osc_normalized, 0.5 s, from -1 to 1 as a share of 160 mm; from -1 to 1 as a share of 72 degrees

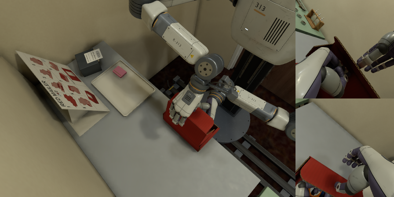R 495 -3 1039, -9 0 -100, 100 3 -9, 55, tips 16 13 124, 21 82 125, 4 83 125, -13 83 122, -27 85 109. L 481 -2 989, 87 -49 -1, -49 -87 -4, 0, tips 21 -44 80, 18 -43 123, 6 -43 74, -10 -40 66, -23 -39 60. Base. Camera 760 143 1725, -27 -39 -88, -74 67 -8

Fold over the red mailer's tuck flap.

[0.000, 0.000, 0.000, 0.000, 0.000, 0.000, -0.34, -0.004, -0.012, 0.000, 0.000, 0.000, 0.000, 0.000, 0.000, 0.000, 0.000, 0.000, 0.000, 0.000, 0.000, 0.000, 0.000, 0.000, 0.000, 0.000, 0.000, 0.000, 1.00, 0.000, 0.000, 0.000, -0.007, -0.029, 0.008, 0.000, 0.000, 0.000, 0.000, 0.000, 0.000, 0.000, 0.000, 0.000, 0.000, 0.000, 0.000]
